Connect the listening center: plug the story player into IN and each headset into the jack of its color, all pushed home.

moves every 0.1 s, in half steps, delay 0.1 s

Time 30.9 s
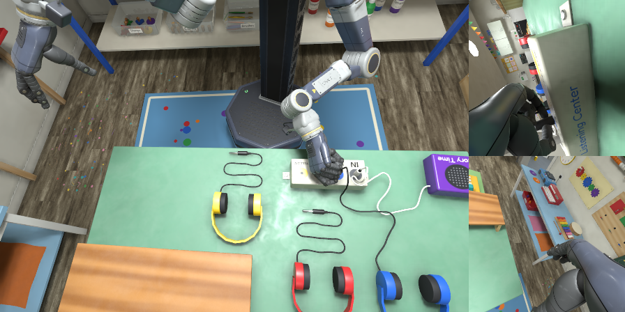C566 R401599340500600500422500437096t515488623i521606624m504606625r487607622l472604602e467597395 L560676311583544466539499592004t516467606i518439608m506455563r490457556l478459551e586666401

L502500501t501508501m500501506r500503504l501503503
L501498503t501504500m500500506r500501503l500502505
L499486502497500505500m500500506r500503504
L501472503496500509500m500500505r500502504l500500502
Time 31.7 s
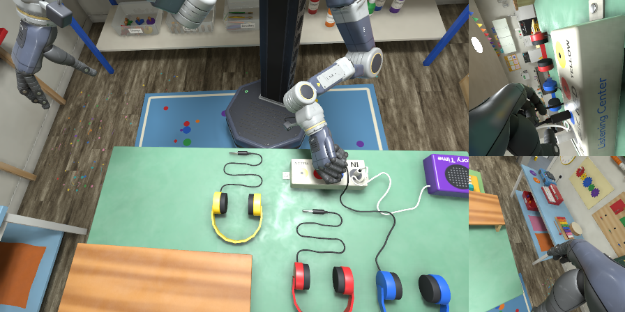C566 R401599340500600500422500437096t515488623i521606624m504606625r487607622l472604602e467597395 L560669311581546464539503592013t517473606i517433608m506457574r490461564l479461557e587665400

L499500502r500499501
Lr500499501l500500502
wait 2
Lt501495500i501506500
hold
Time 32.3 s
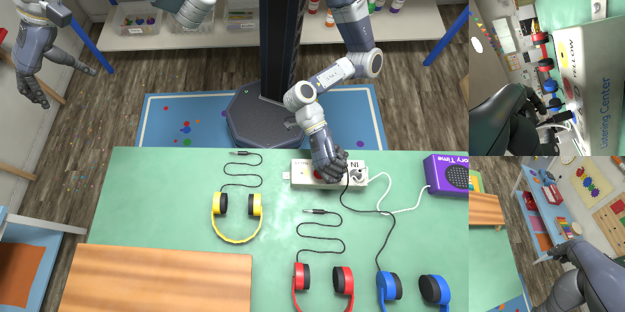C566 R401599340500600500422500437096t515488623i521606624m504606625r487607622l472604602e467597395 L560669311581546464539503592013t517473606i517433608m506457574r490460566l478461560e587665399

Li501506499
Lt500498500i501506500
hold
Lt500498500i500505500
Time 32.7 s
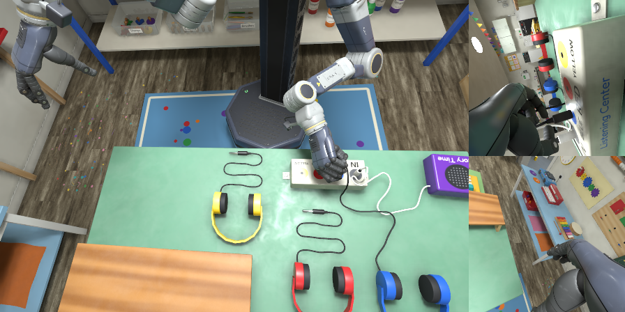C566 R401599340500600500422500437096t515488623i521606624m504606625r487607622l472604602e467597395 L560669311581546464539503592004t518468606i519441608m506457574r490460566l478461560e587665399

Lt500497500i500506500
Lt500497500
Lt500496500i500500499
Lt500496500i500499499
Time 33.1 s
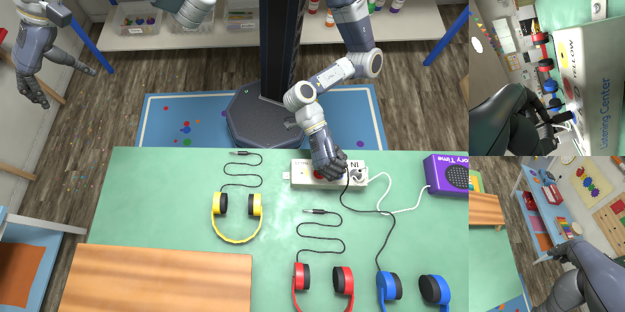C566 R401599340500600500422500437096t515488623i521606624m504606625r487607622l472604602e467597395 L560669311581546464539503592000t518465607i519446609m507457574r490460566l478461560e587665399

Lt500501499i500501499
Lt501492495i502511495m500500499r500500499l501500498
Lt502485490i504518489m500500497r500500497
L501502503t502483489i504518487m500500497l501499497
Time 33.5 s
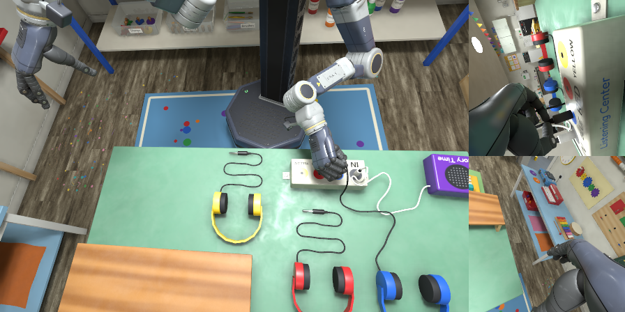C566 R401599340500600500422500437096t515488623i521606624m504606625r487607622l472604602e467597395 L560669311581546464539503592000t518463606i519447608m507457573r490460565l479461559e587665399

L501506503t502484490i503517488m500500497r500500497
L501508503t502487493i503513491m500500497r500500497l501500497
L501514503t502485491i504516489m500500497r500500497l500500498
L501520503502500501500t502482489i504518487m500500497r500500497l500500498
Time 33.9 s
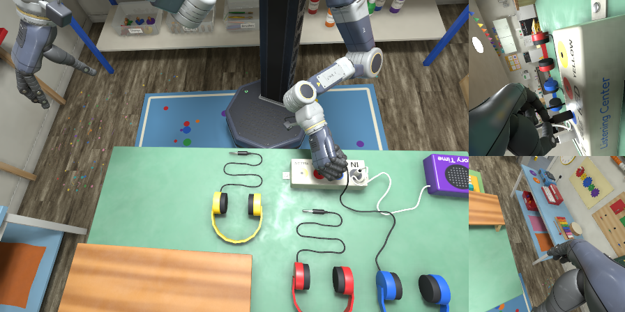C566 R401599341500600500422500437096t515488623i521606624m504606625r487607622l472604602e467597395 L560669311581546464539504592000t517463606i519447608m507456569r491460561l479461556e587665399

L499522502t503480487i505520485m500500497r500500497l500500498
L500522500t504478485i505522482m500500497l500499498
L499528502t505476483i506524480m500500497r499499498l500499498
L501538503t506476483l500499498
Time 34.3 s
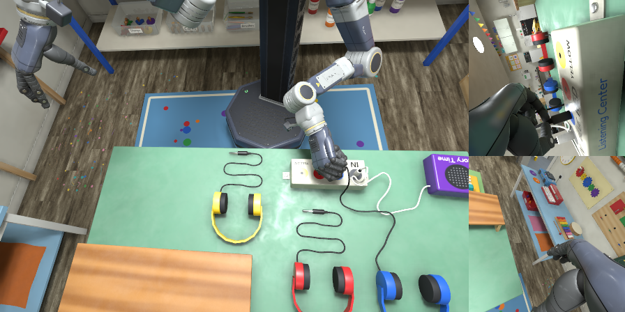C566 R401599341500600500422500437096t515488623i521606624m504606625r487607622l472604602e467597395 L560669311581546464539504592000t515462605i519447608m507456565r491460558l479460553e587665400

L499542502m500499498
Lr500499499l500499499
L499532502
L499518502
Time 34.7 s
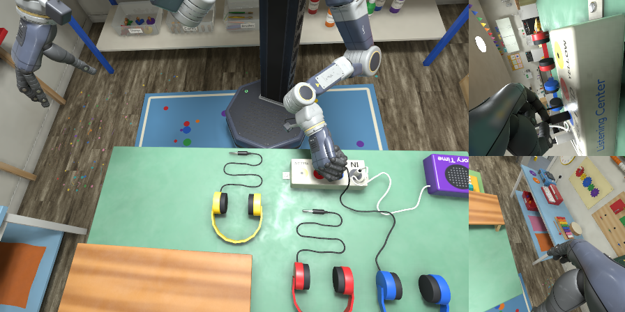C566 R401599341500600500422500437096t515488623i521606624m504606625r487607622l472604602e467597395 L560670311581545463539506592000t514461604i519447608m507455563r490459557l478459551e587666401

L499510502r500498499
hold
hold
L498514504
L498520504
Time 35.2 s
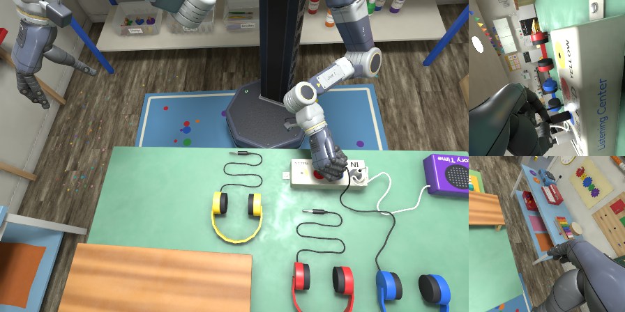C566 R401599341500600500422500437096t515488623i521606624m504606625r487607622l472604602e467597395 L560670311581546464539504592000t514461605i519447608m507455563r490457556l478458551e587666400

L498538504
L498554504
L498556504
L499552502
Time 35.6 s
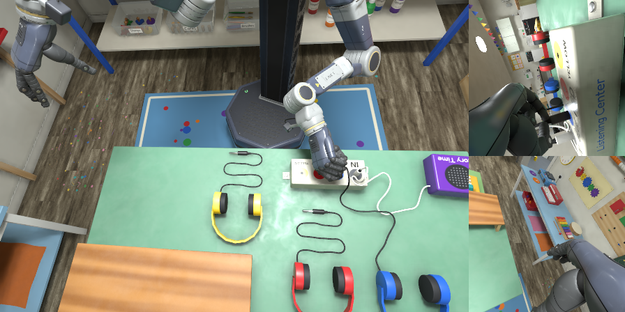C566 R401599341500600500422500437096t515488623i521606624m504606625r487607622l472604602e467597395 L560670311581544463539506592000t513461604i519447608m507455563r490457556l478458551e586666402

L497534501
L497514501e504496488
L496510503
L498510504
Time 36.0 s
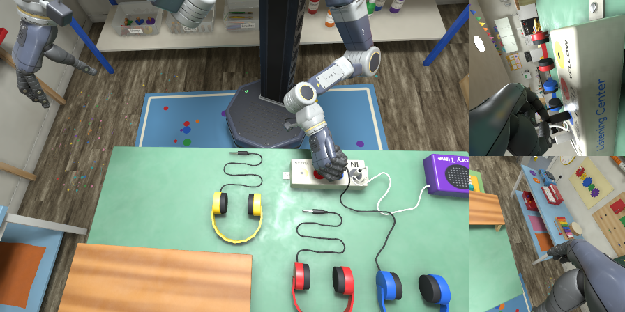C566 R401599341500600500422500437096t515488623i521606624m504606625r487607622l472604602e467597395 L560670311581546464539504592000t514461604i519447608m507455563r490457556l478458551e587666400

hold
hold
L498504504t507479486i506523482
L498498504t506483489i505520485m500499499l500500499
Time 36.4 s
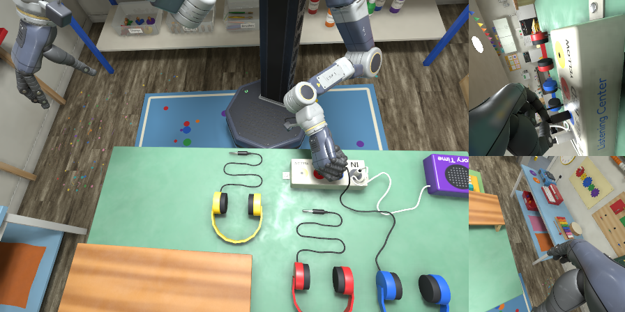C566 R401599340500600500422500437096t515488623i521606624m504606625r487607622l472604602e467597395 L560670311581546464539504592000t514461604i519447608m507455563r490457556l478458551e587666400

L498494504t505486492i504517489
L498492504t504490495i503513492
Lt503491495i502511493
Lt503492496i502510494
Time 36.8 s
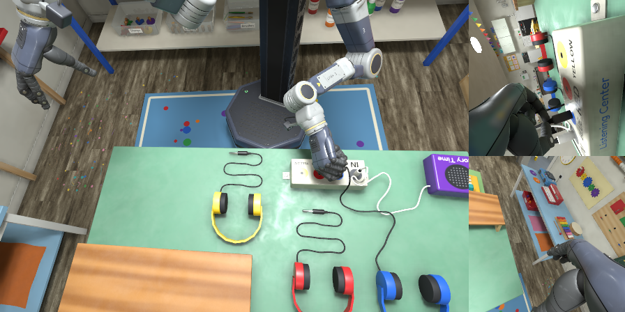C566 R401599340500600501422500437096t515488623i521606624m504606625r487607622l472604602e467597395 L560669311581547465539503592000t516462606i519448608m507454562r490457556l478458550e587665399

Lt502492496i502509494
Lt502493497i501508495
hold
Lt501494497i502507496m500501501l500500501
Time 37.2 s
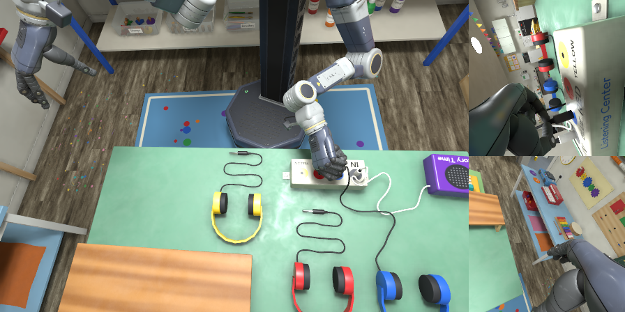C566 R401599340500600500422500437096t515488623i521606624m504606625r487607622l472604602e467597395 L560668311581546464539503592000t517463607i519448608m507454562r490457556l478458550e587665399

Lt500499499i500501498m500500502r500501502
Lt499508499i498489499m500502507r500501504l501502505
Lt498513500i496481499m499500508r500503507l501502507
Lt499514501i497481500m500502508r500502508l501502506
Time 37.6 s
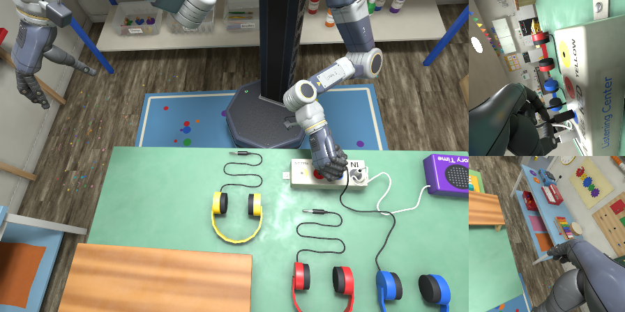C566 R401599340500600500422500437096t515488623i521606624m504606625r487607622l472604602e467597395 L560668311581546464539503592003t518467606i519442608m507456567r490458559l478460554e587665399

Lt499510502i498489500m500500506r500501505
Lt500504500r500500502l500500502
Lr500500501
L496502503r500500501
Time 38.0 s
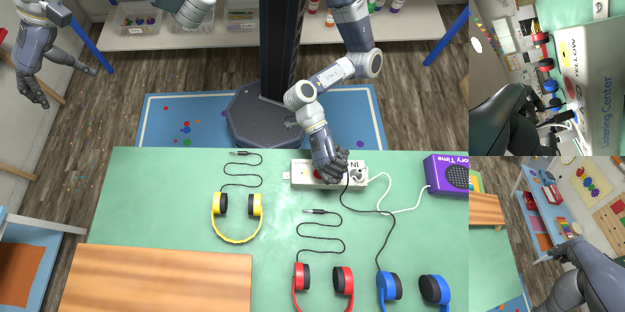C566 R401599340500600500422500437096t515488623i521606624m504606625r487607622l472604602e467597395 L560668311581546464539503592022t517478607i516427608m507456574r490460565l478461559e587665399

L484498510
L469494518501500503500
L462488519503498513500
L465484516506494523500
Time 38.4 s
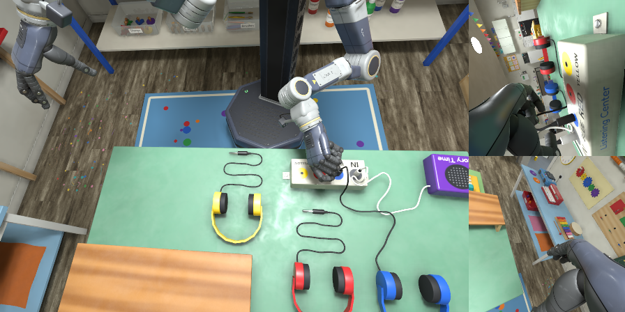C566 R401599340500600500422500437096t515488623i521606624m504606625r487607622l472604602e467597395 L555667313580548465539503592022t517478607i516427608m506456574r490460566l478461559e585666398

L473482513510494530500
L481480511512494535500
L487476507512492535500
L493474505512492535500
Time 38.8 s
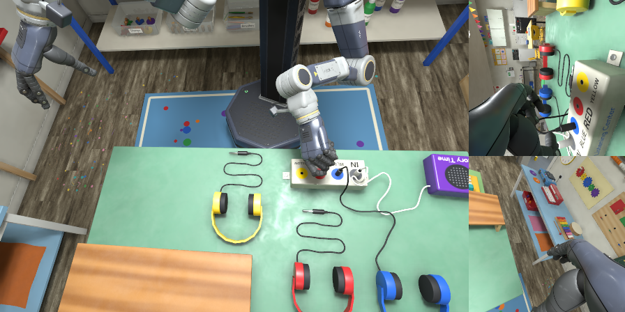C566 R401599340500600500422500437096t515488623i521606624m504606625r487607622l472604602e467597395 L549663316568569473533505594022t517478607i516427608m506456574r490460566l478461559e580665393

L496474503512494535500e500486473
L499476497510494534500e502484474
L500482491510492534500e500488478
L501490485511492537500e498490481
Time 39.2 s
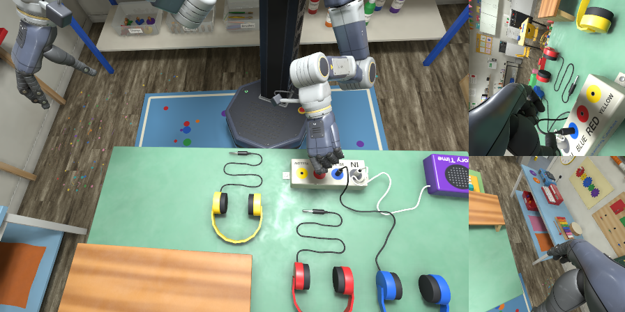C566 R401599340500600500422500437096t515488623i521606624m504606625r487607622l472604602e467597395 L547658316548586483527505596022t517478607i516427608m506456574r490460566l478461559e579662387

L501498476511494537500
L500506469512494535500
L501514462510492534500
L499520457510492534500
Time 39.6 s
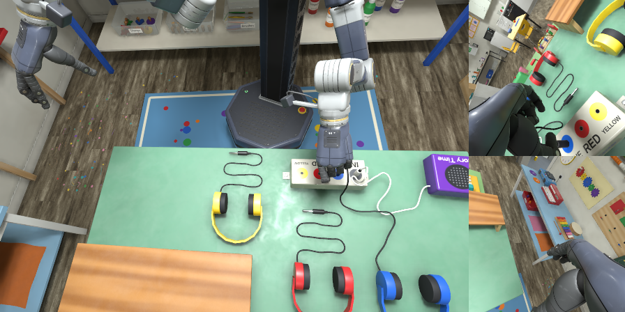C566 R401599340500600500422500437096t515488623i521606624m504606625r487607622l472604602e467597395 L546659310523597493520502598022t517478607i516427608m506456574r490460566l478461559e579660383

L498528450510494534500
L497534447509494536500
L498538450509492536500
L500542455510492534500
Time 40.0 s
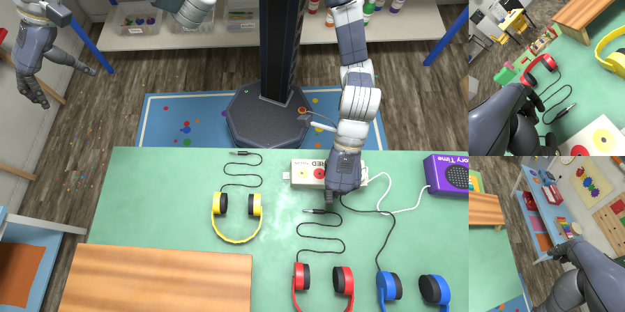C566 R401599340500600500422500437096t515488623i521606624m504606625r487607622l472604602e467597395 L545665299496600502515499599022t517478607i516427608m506456574r490460566l478461559e578659381

L499544462510494534500i500501500
L498544468509494536500
L501546476509492536500
L502548483510492534500
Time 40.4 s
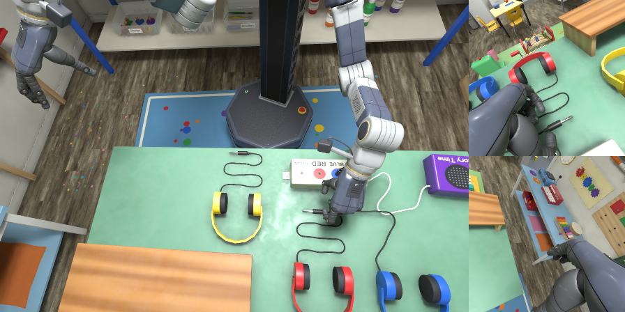C566 R401599340500600500422500437096t515488623i521606624m504606625r487607622l472604602e467597395 L544675290469595509511494599022t517478607i517428608m506456574r490460566l478461559e576659380

L501546489509494527500
L500540496505496521500
L500524500
hold
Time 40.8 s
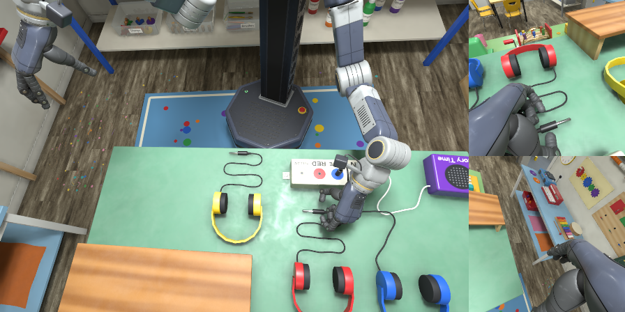C566 R401599340500600500422500437096t515488623i521606624m504606625r487607622l472604602e467597395 L543684288451586513508490599022t517478607i517428608m506456574r490460566l478461559e575660381

L501500503500500500500
hold
L500498500
L502486501
L505478503
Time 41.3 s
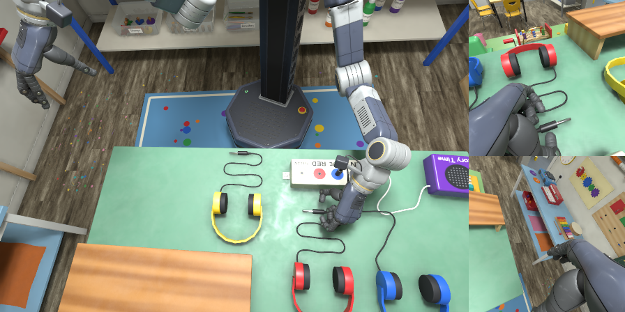C566 R401599340500600500422500437096t515488623i521606624m504606625r487607622l472604602e467597395 L543683288451586513508490599022t517478607i517428608m506456574r490460566l478461559e575661381

L505494503
L501514503
L499516502500502500500
hold
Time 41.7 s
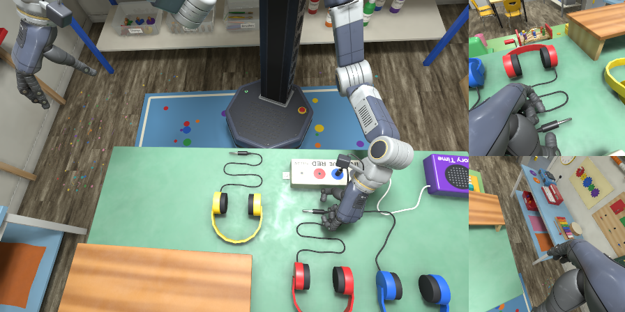C566 R401599340500600500422500437096t515488623i521606624m504606625r487607622l472604602e467597395 L544683288451586513509490599022t517478607i517428608m506456574r490460566l478461559e575660381

hold
L501500503
L501504503t500496500i500504500
L499518497t500495500i500505500e505500503
L498532495i500505500
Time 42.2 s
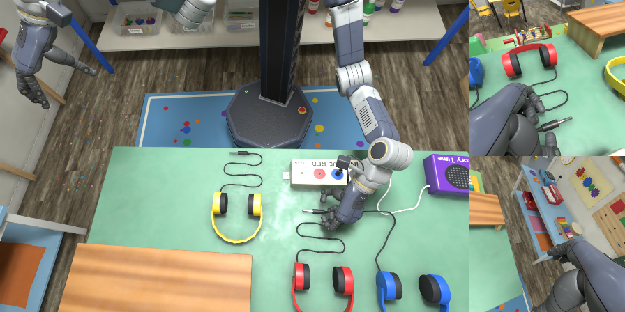C566 R401599340500600500422500437096t515488623i521606624m504606625r487607622l472604602e467597395 L544684288451586513509490599019t517477607i517430608m506456574r490460566l478461559e575660381

L499534497i501505500
L498528504i501505500
L500520504t501498500i501505500
L501514503t501497500i501505500
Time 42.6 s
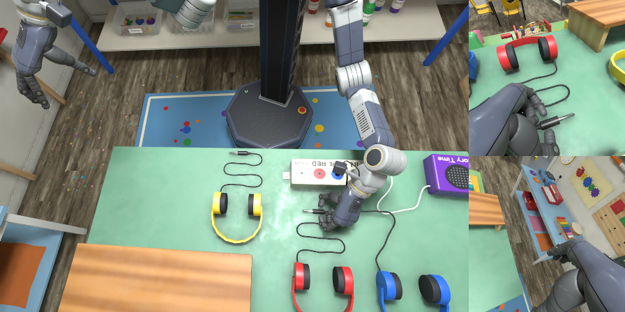C566 R401599340500600500422500437096t515488623i521606624m504606625r487607622l472604602e467597395 L544690287451586514509489599012t517473607i518436608m507456574r490460566l478461559e575661382

L501508503t500496500i500505500
Lt500496500i500505500
Lt500496500i500506500
Lt500496499i501506499
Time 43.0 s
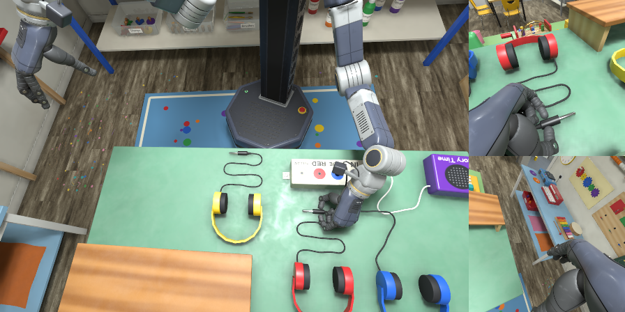C566 R401599340500600500422500437096t515488623i521606624m504606625r487607622l472604602e467597395 L544691287451586513509490599005t517469607i518441608m507456574r490460566l478461559e575661382

Lt500498499i501506499
Lt500499498i500503498
Lt501494497i501507496m500500497r500500498l501500498
Lt501490495i502510494r500500497
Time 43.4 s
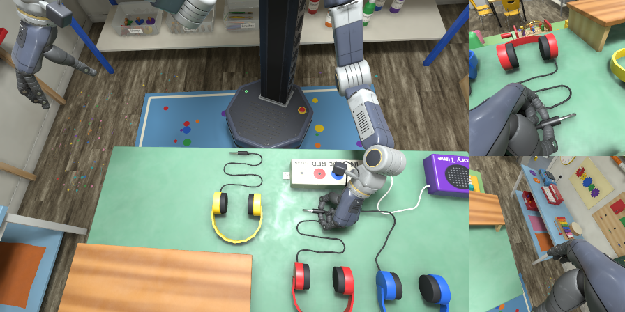C566 R401599340500600500422500437096t515488623i521606624m504606625r487607622l472604602e467597395 L544691287451586513509490599003t517468606i518444608m507456574r490460566l478461559e575661382

Lm500500497l501499497
Lm500500497r500500497
Lt501490495m500500497r500500497l500500498
L498502504m500500497r500500497l500500498
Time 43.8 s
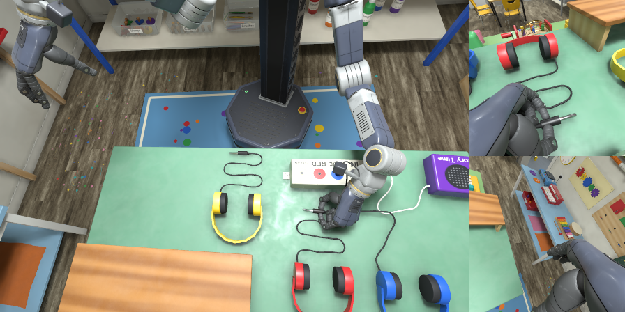C566 R401599340500600500422500437096t515488623i521606624m504606625r487607622l472604602e467597395 L544691287451586513509490599002t518467606i519443608m507456570r490460562l479460556e575661382

L498492504499500497500m500500497r500500497l500500498
L499480506496500494500
L501464507493504483500t501493497i501509496m500500497r500499497l500499498
L503456508491506473500t500496498i500506497m500500497l500499498
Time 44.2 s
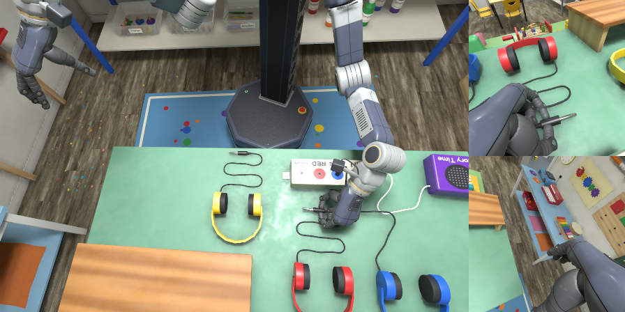C566 R401599340500600500422500437096t515488623i521606624m504606625r487607622l472604602e467597395 L544688288455589512509491599002t518466607i519443609m507456566r490460559l479460554e575661382

L502454510489506468500t500495498i500507497
L503458513490506466500t500494497i501508496m500499498r499499499l500499499
L504460515490506466500t501493496i502508495l500499499
L504462520489506468500t501492496i502509495r500499499
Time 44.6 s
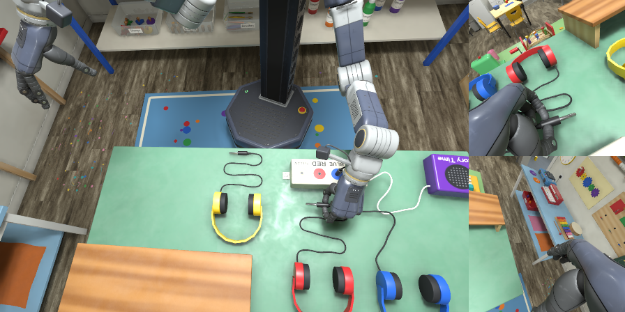C566 R401599340500600500422500437096t515488623i521606624m504606625r487607622l472604602e467597395 L546679290479598507512496599002t518467607i518444609m507455563r490459557l478458552e576660381

L504466522489506468500t501491495i502510494r500498499
L504470524489506468500t501490494i502511493
L503472526490508466500e509496500
L503474526490508466500t501490495
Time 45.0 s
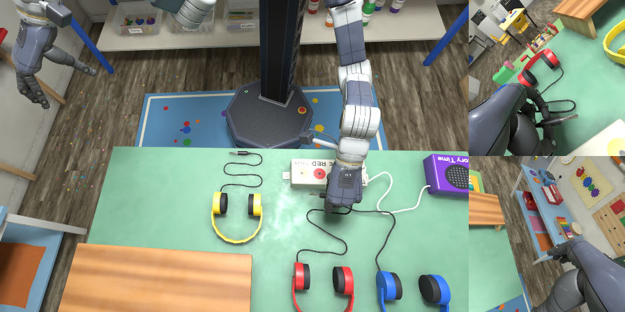C566 R401599340500600500422500437096t515488623i521606624m504606625r487607622l472604602e467597395 L547671294504600498516501599002t518467607i523444609m507455563r490457556l478458551e576660381

L504476527489506468500
L502482528489506468500
L501484530490506466500
L501488530490506466500
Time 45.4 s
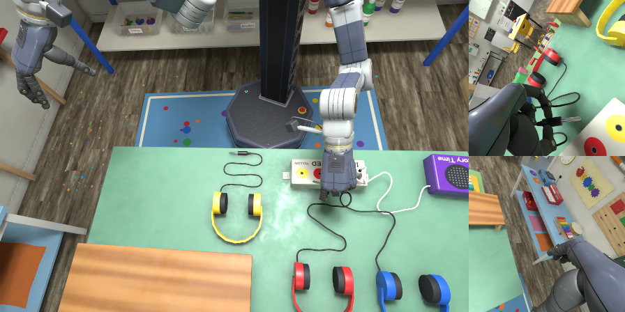C566 R401599340500600500422500437096t515488623i521606624m504606625r487607622l472604602e467597395 L549666299529595489522504597002t516467607i525444609m507455563r490457556l478458551e578661383

L499490529490506466500t503490494i496511493
L498492526490506466500
L498496526489506468500
L496498525489506468500e506506514
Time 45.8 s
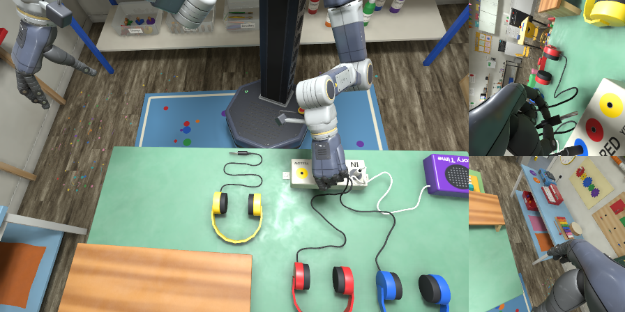C566 R401599340500600500422500437096t515488623i521606624m504606625r487607622l472604602e467597395 L550663305552583480528505596002t517466607i521444609m507455563r490457556l478458551e577662385

L495502524490506466500t503493496i499508495
L495504524490506466500t503494497
L492508521489506468500t502495497i500506496
L489510517489506468500i501506497
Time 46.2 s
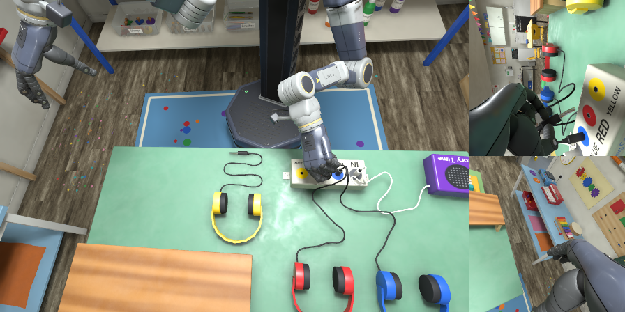C566 R401599340500600500422500437096t515488623i521606624m504606625r487607622l472604602e467597395 L549663309570565471534505594002t519467607i518444609m507455563r490457556l478458551e578664389

L490512515490506470500i501505497
L490512511493506474500t500496498
L495510506496504485500r500500501
hold
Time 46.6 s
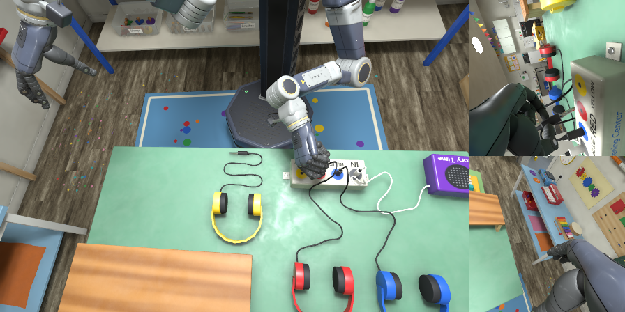C566 R401599340500600500422500437096t515488623i521606624m504606625r487607622l472604602e467597395 L547664312581547464539503592002t519466607i518444609m507455563r490457556l478458551e577666393

hold
hold
hold
L500502500503500495500
L501502498507500490500
